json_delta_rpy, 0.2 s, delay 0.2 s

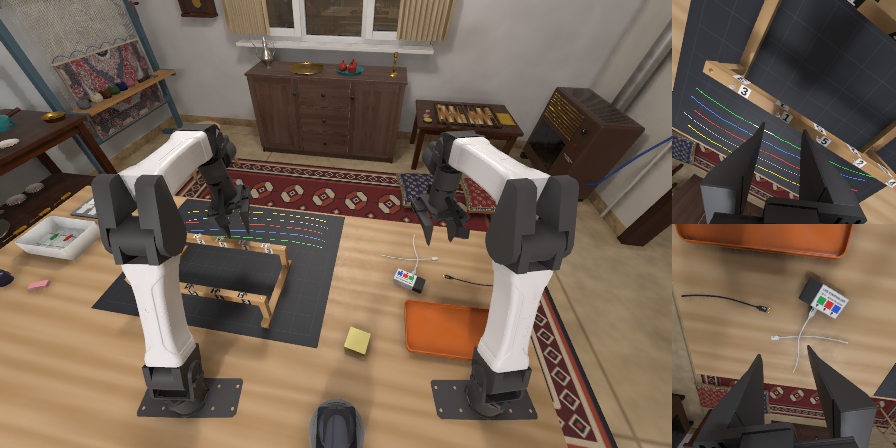R 391 -268 982, -2 -4 -100, -18 98 -4, 58. L 404 261 992, -2 -13 -99, -19 97 -12, 48. Camera -79 0 1508, 71 0 -71, 1 -100 0

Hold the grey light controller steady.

{"right": {"position": {"x": -6.1, "y": 20.4, "z": -8.4}, "rotation": {"roll": -1.7, "pitch": 0.8, "yaw": 8.6}}, "left": {"position": {"x": 3.3, "y": -31.8, "z": 7.3}, "rotation": {"roll": -4.6, "pitch": 3.1, "yaw": 8.4}}}
